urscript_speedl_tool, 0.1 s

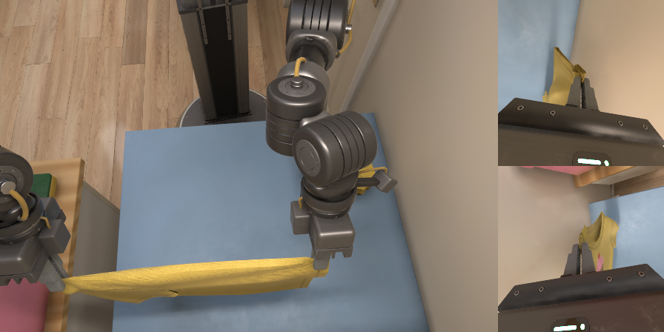R -295 553 53, 4 88 -47, -7 47 88, 5. L 101 554 84, 4 88 -47, 7 -47 -88, 4. Camera 1687, -1 92 40, 100 1 0

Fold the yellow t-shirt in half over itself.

speedl(in_tool([-0.002, 0.050, 0.021, 0.06, 0.00, 0.00]), a=5) # right
rq_move(240) # right
speedl(in_tool([0.000, -0.050, 0.021, -0.06, -0.01, 0.00]), a=5) # left
rq_move(240) # left
